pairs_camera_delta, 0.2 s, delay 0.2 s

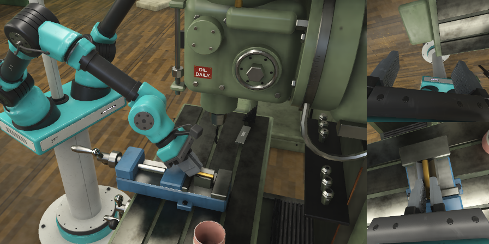R 27 122 947, 63 74 24, -33 53 -78, 11. L 167 -262 1239, 0 82 57, -61 45 -65, 94. Camera 726, 0 -82 -57

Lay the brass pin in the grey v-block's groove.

R: position x=+0 y=+0 z=+0 grip=+18 | L: position x=+0 y=+0 z=+0
